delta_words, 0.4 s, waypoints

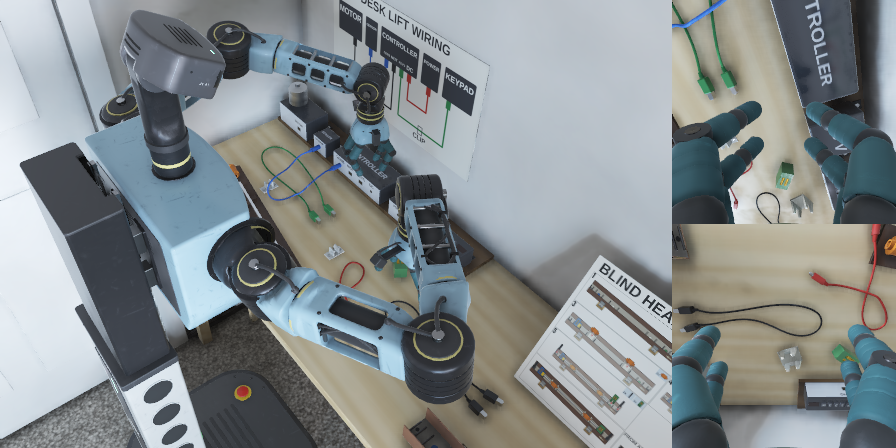R 133 948 763, 0 100 0, -61 0 80, 109, tips 19 -62 131, 19 63 132, -19 63 132, -19 -63 132. L 73 997 1153, 0 100 0, 95 0 31, 37, tips 19 26 131, 19 -27 131, -19 -27 131, -19 27 131. Base. Camera 1142, 0 72 69, 100 0 0

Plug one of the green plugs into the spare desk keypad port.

R left 1 close 36t500519500i500481500m500481500r500519500 L left 84 down 23 near 27 ccw 15 close 15t500493500i500508500m500508500r500492500 B500500500
